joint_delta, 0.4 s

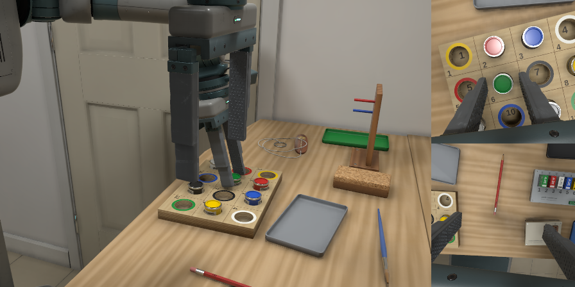R joints 94 19 -80 73 -90 102 -126, 708 -101 216, 0 0 -100, 0 -100 0, 128. L joints 86 39 -97 112 68 -78 76, 617 177 39, 26 0 -97, 0 -100 0, 50. Torso joints 697. Camera 905 -518 403, -40 84 -37, 90 43 1

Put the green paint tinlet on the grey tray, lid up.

L499500499501497500501452
